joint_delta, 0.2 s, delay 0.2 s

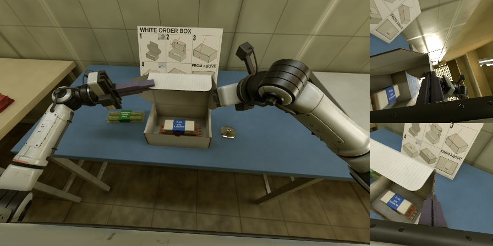R joints 51 34 -49 123 -143 89 42, 531 -92 187, 65 24 -72, 36 -93 1, 2. L joints 24 34 -11 87 -57 67 7, 533 134 231, 27 -96 4, -14 0 99, 2. Torso joints 344. Base. Head 3 52. Camera 145 4 526, 62 3 -78, 5 -100 0

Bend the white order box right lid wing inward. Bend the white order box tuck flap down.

R513469486491473546547528 L512415535371510594166498 B500500500
